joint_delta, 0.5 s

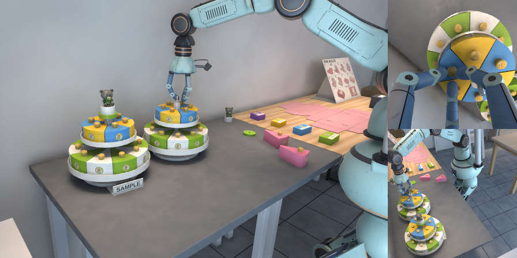R joints -28 47 56 -4 70 -80, 564 303 195, 1 0 -100, -34 94 0, 16, tips 0 -18 145, 13 8 145, -13 7 145. Torso joints 273. Base. Camera -231 986 455, 68 -65 -34, -67 -74 5

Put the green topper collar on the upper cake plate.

R551414643508447468550t500476501i523513502m477513502 B500500500
